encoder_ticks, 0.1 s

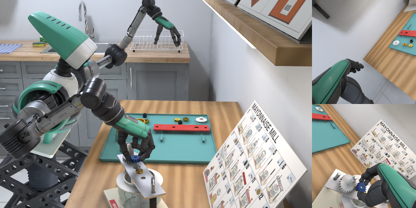R joints 127 89 -75 75 100 -93 -28, 473 -569 165, -1 1 -100, 95 31 -1, 20, tips 15 29 124, 24 64 125, 7 64 125, -10 43 56, -22 41 51. L joints 118 58 -40 77 82 -112 -3, 529 395 293, 0 1 -100, -94 34 1, 96, tips 15 12 123, 21 -106 124, 4 -106 125, -13 -107 122, -28 -104 102. Torso joints 120. Base. Camera 575 -1439 640, -5 94 -35, 100 5 0
3499,3056,1199,2905,3190,991,1734,20,15,29,124,24,64,125,7,64,125,-10,43,56,-22,41,51,3386,2712,1593,2920,2978,778,2010,96,15,12,123,21,-106,124,4,-106,125,-13,-107,122,-28,-104,102,120,0,0,2048

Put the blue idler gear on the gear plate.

3496,3058,1197,2907,3193,994,1731,5,16,39,121,23,59,124,6,59,123,-10,42,56,-21,42,51,3386,2712,1593,2920,2977,778,2010,96,15,12,123,21,-106,124,4,-106,125,-13,-107,122,-28,-104,102,120,0,0,2048
